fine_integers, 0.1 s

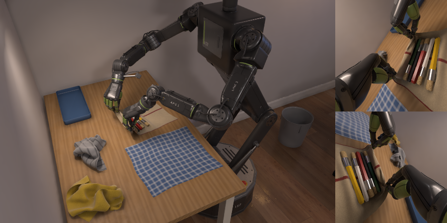R 565 -138 837, 13 2 -99, 62 78 10, 0, tips 17 39 122, 22 50 126, 3 44 124, -13 47 122, -27 49 109. L 536 25 840, 14 2 -99, -88 47 -11, 0, tips 11 -43 125, 22 -47 125, 1 -50 126, -12 -47 122, -28 -49 109. Base. Camera 771 1011 1672, -31 -73 -60, -91 42 -4
56466,-13755,83748,10092,28506,929,0,1677,3914,12236,2201,5045,12562,294,4450,12436,-1278,4669,12175,-2740,4911,10950,53639,2507,83973,-15579,25785,-827,0,1118,-4252,12465,2224,-4710,12464,138,-5024,12597,-1249,-4657,12193,-2802,-4902,10919,0,0,0

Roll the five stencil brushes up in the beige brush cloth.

55277,-14130,83887,9959,28145,1195,0,1849,6512,10967,1871,3137,11648,521,3764,12035,-1261,4704,12173,-2730,4908,10950,52486,2414,84178,-15392,25448,-1066,18,1916,-7780,10623,1816,-2970,11614,479,-3876,11999,-1248,-4699,12194,-2791,-4974,10917,-4,-3,-1
